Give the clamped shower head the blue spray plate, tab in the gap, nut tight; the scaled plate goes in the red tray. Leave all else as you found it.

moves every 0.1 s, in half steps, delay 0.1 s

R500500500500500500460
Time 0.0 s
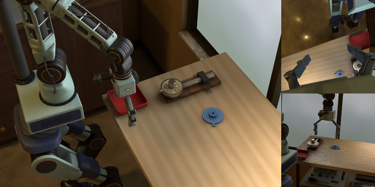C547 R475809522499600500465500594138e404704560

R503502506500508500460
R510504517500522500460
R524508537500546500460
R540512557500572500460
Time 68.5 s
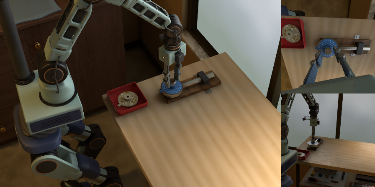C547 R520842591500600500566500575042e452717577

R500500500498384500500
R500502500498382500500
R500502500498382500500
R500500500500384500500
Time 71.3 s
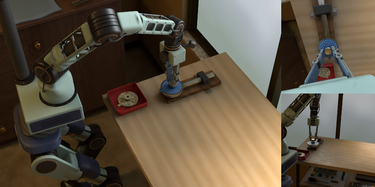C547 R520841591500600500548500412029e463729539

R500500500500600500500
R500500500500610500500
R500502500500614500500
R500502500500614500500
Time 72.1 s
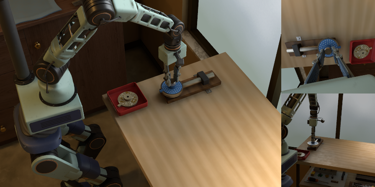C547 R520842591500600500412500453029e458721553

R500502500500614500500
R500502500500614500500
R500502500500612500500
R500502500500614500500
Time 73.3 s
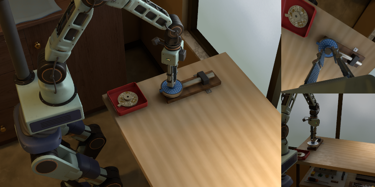C547 R520842591499600500546500589029e453718573

R500500500500614500500
R500500500500614500500
R500500500500614500500
R500500500500614498500
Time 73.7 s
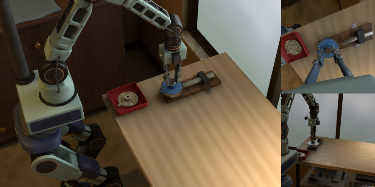C547 R520842591500600500597500524029e452717578

R500500500500612500500
R500498500500612500500e496502520
R500498500500614500500
R500498500502614498500
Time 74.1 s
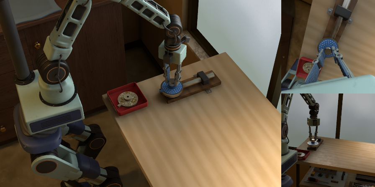C547 R520842592500600500582500443029e451718584

R500500500500608498500
R500500500500588500500
R500500500500562502500e495508530
R500500500500534500500
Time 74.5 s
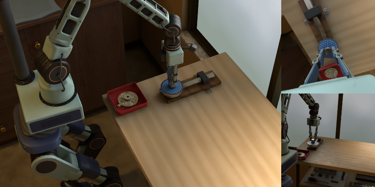C547 R520842592500600500525500403029e449719589

hold
hold
R500500500500492500512
R500500500500478500500
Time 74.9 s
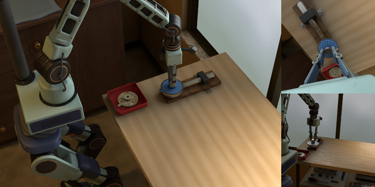C547 R520842592500600500516500401029e449719591

R500498500500440500500
R500498500498402500500
R500500498498384500500
R500502500500384500500
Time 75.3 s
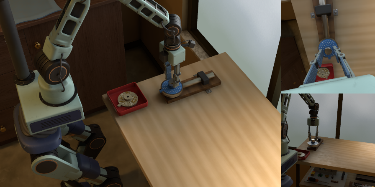C547 R520842592500600500564499423041e449719588

R500500500500384500500
R500500500498384500500
R500500500498384500500
R500502500500382500500
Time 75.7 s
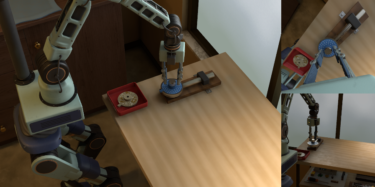C547 R520842592500600500600500499041e450718583

R500500500500384500500
R500500500498382500500
R500500500498382500500
R500502500500382502500
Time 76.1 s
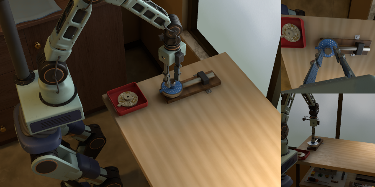C547 R520842591501600500565500576041e452717577

R500502500500382502500
R500502500500382500500
R500500500498382500500
R500500500498382500500
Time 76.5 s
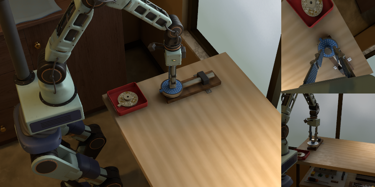C547 R520842591500600500483500599041e453718572

R500500500500384500500
R500500498500382500500e510504465
R500500500500382500500
R500500500500384500500
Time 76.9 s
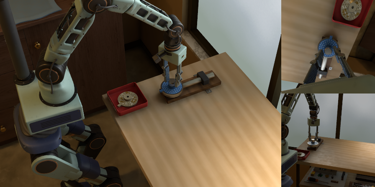C547 R520842591500600500414500550041e455718565

R500500500498384500500
R500500500498382500500
R500500500500382500500
R500500500500382500500
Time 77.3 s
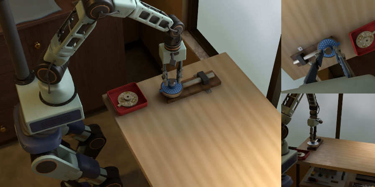C547 R520842591500600500406500466041e457720559

R500500500500384500500
R500500500500382500500
R500500500500384500500
R500500500500382500500
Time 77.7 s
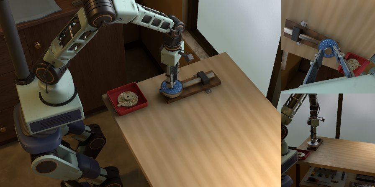C547 R520842591500600500466500406041e459722552

R500500500500384500500e513522455
R500500500500388500484
R500500500500418500500e513524459
R500500500500452500500e512522465
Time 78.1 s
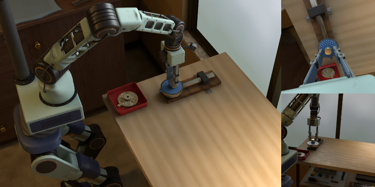C547 R520842591500600500546500411036e462727543

R500500500500478500500
hold
hold
R500500500500500500495
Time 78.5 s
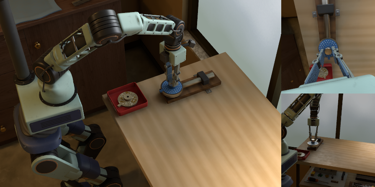C547 R520842591500600500559500419029e463729539

hold
hold
R500500500500522500500
R500500500500550500500
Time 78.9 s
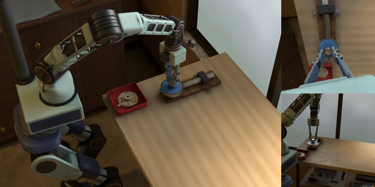C547 R520842591500600500557500418028e463729539

R500502500500578500500
R500502500500600500500
R500502500500612500500e488480533
R500502500500612500500
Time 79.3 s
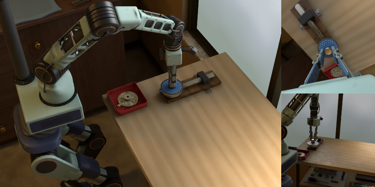C547 R520842591500600500498500400028e461726544

R500502500500614500500
R500502500500616500500
R500502500500614500500
R500502502500614500500
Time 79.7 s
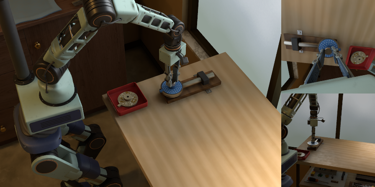C547 R520842591500600500424500435028e459722552

R500502502500614500500
R500502502500614500500
R500502502502612500500
R500502502502614500500
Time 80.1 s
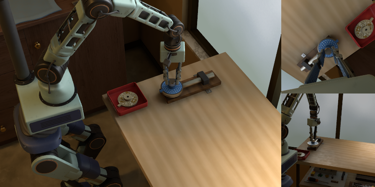C547 R520842591500600500401500514028e457719559

R502502502500614500500
R502504502500614500500
R502502502500614500500e496498522
R502502502502614500500
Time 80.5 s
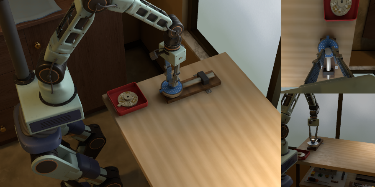C547 R520842591500600500446500584028e455718566

R502502500502612500500
R502502500500612500500
R502502500500614500500
R502502500500614500500
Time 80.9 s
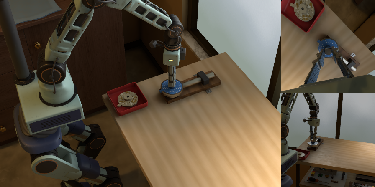C547 R520842591500600500527500596028e454718571

R502502500500614498500
R502500500500614498500
R502500500502614500500
R500500500502614500500
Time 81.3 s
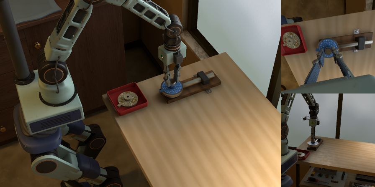C547 R520842592500600500590500543028e452718577

R500500500500612500500
R500500500500612500500
R500500498500614500500e494502521
R500500500500614500500
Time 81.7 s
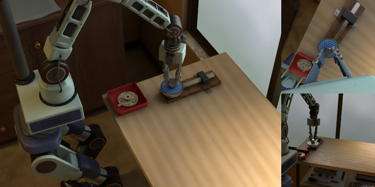C547 R520842592500600500592500461028e451718583

R500500500500614500500
R500500500500610500500
R500500500500588500500
R498500500500562500500e495504528
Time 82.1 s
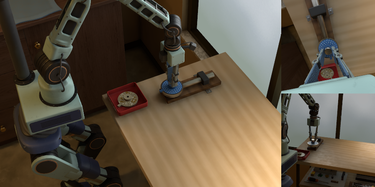C547 R520842592500600500535500406028e450719588

R498500500500534500500
hold
hold
R500500500500490500512
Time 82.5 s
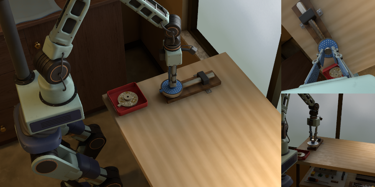C547 R520842592500600500514500401028e449719592

R500500500500476500500
R500500500500440500500
R500500500500402500500
R500500500498384500500
